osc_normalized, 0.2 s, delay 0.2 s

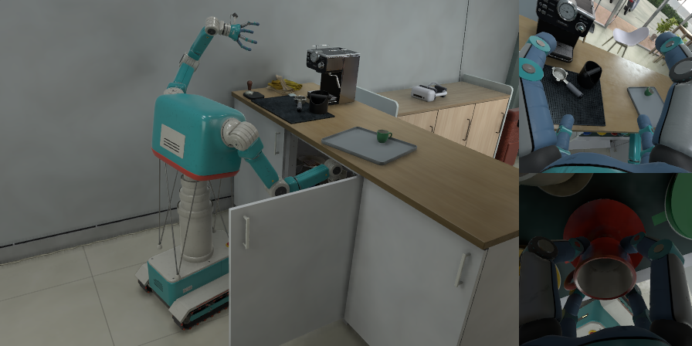R 534 -441 528, 21 -7 -98, -97 -12 -20, 44, tips 0 -29 122, 28 0 123, 0 28 123, -29 0 122. L 489 164 1247, 84 -48 -24, 10 -31 95, 120, tips 0 67 123, 66 0 123, 0 -66 123, -67 0 123. Base. Camera -1057 -1625 1618, 61 67 -43, 75 -66 3

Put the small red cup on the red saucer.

[0.017, -0.011, -0.017, 0.038, 0.102, 0.000, 0.52, 0.000, 0.000, 0.000, 0.000, 0.000, 0.000, 0.000, 0.000, 0.000, 0.000, 0.000, 0.000, 0.000, 0.000, 0.000, 0.000, 0.000, 0.000, -0.90, 0.000, 0.000, 0.000, 0.000, 0.000, 0.000, 0.000, 0.000, 0.000, 0.000, 0.000, 0.000, 0.000, 0.000, 0.000]
